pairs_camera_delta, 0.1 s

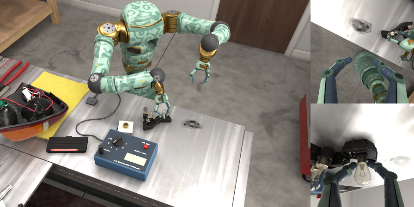R 36 48 1167, 16 91 37, 90 -29 32, 15, tips 0 -14 95, 0 12 97. L 173 -88 1126, -17 80 57, -98 -7 -20, 32, tips 0 22 96, 0 -21 97. Camera 919, 5 -69 -72

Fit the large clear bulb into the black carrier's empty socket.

R: position x=+0 y=+0 z=+0 grip=+19 thumb thumb_x=+0 thumb_y=-8 thumb_z=+1 index index_x=+0 index_y=+10 index_z=+0 | L: grip=+1 thumb thumb_x=+0 thumb_y=+0 thumb_z=+0 index index_x=+0 index_y=+0 index_z=+0
